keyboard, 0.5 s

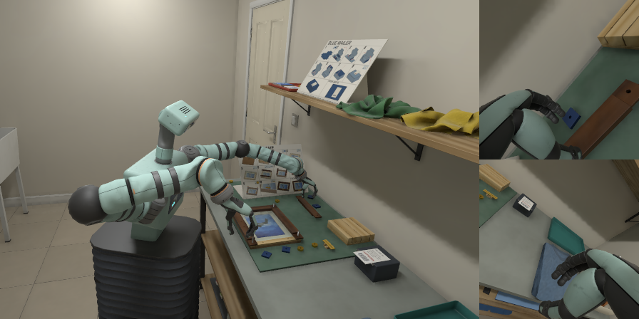R 26 481 775, 0 100 0, 99 0 -11, 33, tips 13 17 105, 20 62 105, 6 62 105. L 409 723 1554, 0 100 -1, -97 0 -23, 45, tips 13 -10 104, 20 -68 105, 5 -68 105. Base. Camera 1635, 2 33 95, 100 -5 0

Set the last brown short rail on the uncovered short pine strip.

R> x1 L> d1
